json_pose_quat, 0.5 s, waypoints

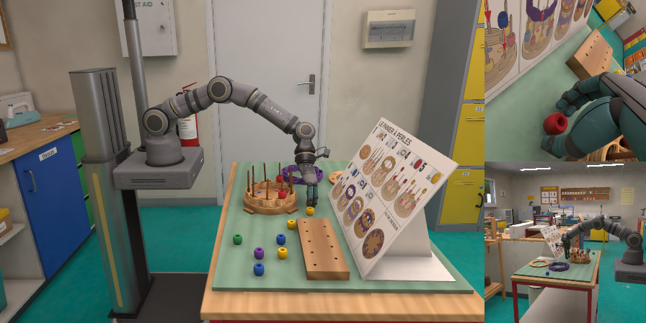R 580 -223 32, 0 0 -100, 1 -100 0, 36, tips 13 15 104, 20 63 105, 5 64 105. Base. Camera 438 -1157 495, -7 94 -33, 100 6 -3
{"arm": {"position": [0.580, -0.223, 0.032], "rotation": [0.002, 1.000, 0.005, -0.002], "gripper": 0.036, "thumb": [0.013, 0.015, 0.104], "index": [0.020, 0.063, 0.105], "middle": [0.005, 0.064, 0.105]}, "base": [0.000, 0.000, 0.000]}

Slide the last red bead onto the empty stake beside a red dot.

{"arm": {"position": [0.580, -0.222, 0.028], "rotation": [0.002, 1.000, 0.005, -0.001], "gripper": 0.026, "thumb": [0.013, 0.020, 0.104], "index": [0.020, 0.058, 0.105], "middle": [0.005, 0.058, 0.105]}}
